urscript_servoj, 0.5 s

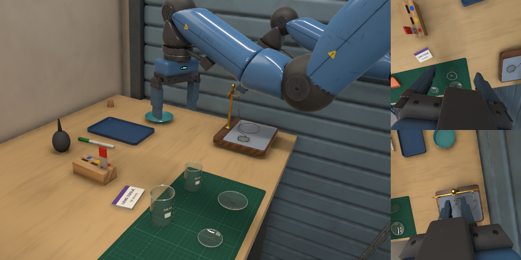R joints -20 22 87 2 -86 -4, 613 -14 177, 35 16 -92, 41 -91 0, 24. L joints 8 25 86 0 -111 -8, 570 288 181, 0 0 -100, 0 -100 0, 94. Torso joints 775. Base. Camera -2 736 470, 67 -61 -43, -65 -76 7
servoj([-0.3497, 0.3861, 1.5100, 0.0294, -1.4976, -0.0696]) # right
rq_move(190) # right
servoj([0.1467, 0.4317, 1.5077, -0.0001, -1.9395, -0.1467]) # left
rq_move(0) # left
set_torso([0.775])
set_base([0.000, 0.000, 0.0000])

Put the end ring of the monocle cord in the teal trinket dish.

servoj([-0.3513, 0.3897, 1.4521, 0.0279, -1.4432, -0.0677]) # right
rq_move(199) # right
servoj([0.1469, 0.4320, 1.5068, 0.0000, -1.9391, -0.1469]) # left
